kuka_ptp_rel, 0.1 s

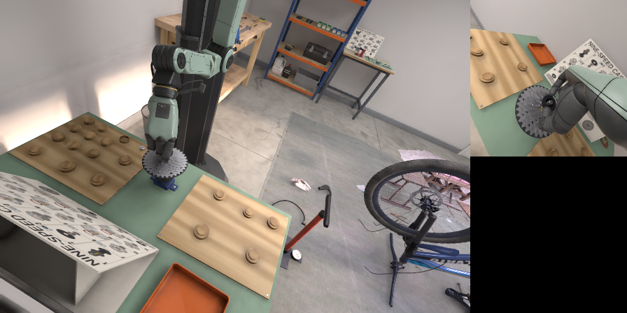R joints 50 0 109 17 -76 -28, 440 -312 145, -1 1 -100, 93 -37 -1, 19, tips 22 30 129, 23 82 130, 8 53 77, -13 50 69. Torso joints 820. Base. Camera 900 -448 637, -55 48 -68, 43 87 26

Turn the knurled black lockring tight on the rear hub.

PTP_REL {A1 -2.00, A2 -0.80, A3 0.78, A4 -5.09, A5 1.28, A6 8.19}
GRIP(4.1)
